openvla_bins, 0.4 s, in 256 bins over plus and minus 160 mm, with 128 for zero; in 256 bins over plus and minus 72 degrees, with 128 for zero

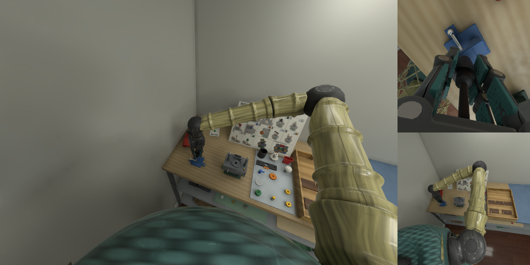R -12 125 806, 0 69 72, 95 -23 22, 25. Base. Head 3 46. Camera 1655, 0 -70 -72

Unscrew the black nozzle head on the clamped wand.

128 128 128 128 75 72 0 128 128 128 128 128
